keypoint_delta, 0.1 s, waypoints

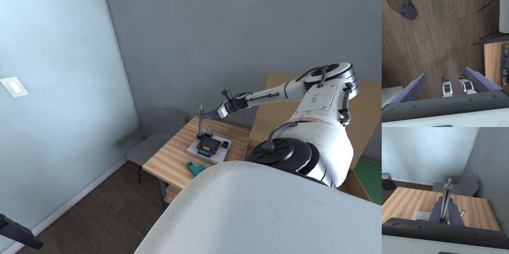R 72 388 674, -72 57 40, 48 0 88, 19. L -402 399 33, 0 100 0, 50 0 87, 128. Base. Head -60 34. Camera 591, 0 56 83, 100 0 0

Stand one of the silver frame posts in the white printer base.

R498515500507502509497502491 L499501501501499500501499500 B500500500 E501500
